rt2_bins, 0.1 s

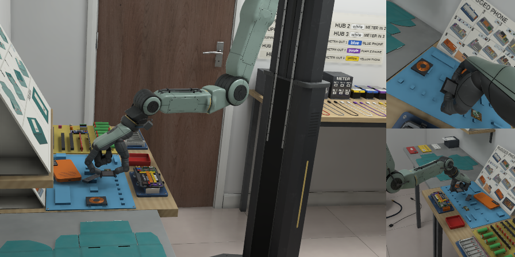R 650 32 43, 2 12 -99, 95 -31 -2, 25, tips 23 26 129, 22 86 131, 8 54 76, -13 51 67. Camera 1319 1511 705, -53 -80 -29, -85 53 9

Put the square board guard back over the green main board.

0 108 125 129 128 128 128 232 128 128 128 128 128 128 128 128 128 128 128 128
